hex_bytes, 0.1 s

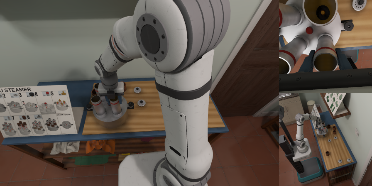R -127 545 399, 0 100 -1, 100 0 6, 47. Base. Camera 753, 0 77 64, 100 0 0

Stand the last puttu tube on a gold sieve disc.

7FE800806800800800747800800800
